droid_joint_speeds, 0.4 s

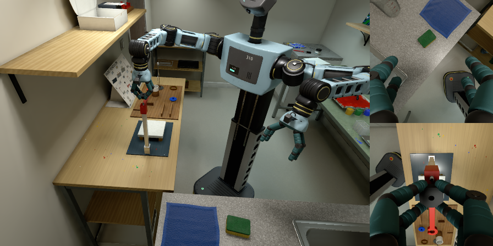R joints 105 34 -100 70 -77 92 -101, 573 -216 372, 0 1 -100, 71 -70 0, 10, tips 19 -13 129, 19 13 129, -19 13 129, -19 -12 129. L joints 59 109 -50 131 -86 67 -68, 402 389 375, 42 -3 -91, -9 -100 0, 99, tips 19 58 131, 19 -57 131, -19 -58 131, -19 58 131. Torso joints 925. Base. Camera 1031 563 886, -55 -58 -60, -74 67 4

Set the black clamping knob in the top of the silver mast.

[-0.07, -0.05, -0.01, -0.04, -0.02, -0.06, 0.00, 1.00, 0.000, 0.000, 0.000, 0.000, 0.000, 0.000, 0.000, 0.000, 0.000, 0.000, 0.000, 0.000, 0.00, 0.01, 0.00, 0.01, 0.00, 0.00, 0.00, 0.11, 0.000, 0.000, 0.000, 0.000, 0.000, 0.000, 0.000, 0.000, 0.000, 0.000, 0.000, 0.000, 0.000, 0.000, 0.000, 0.000]
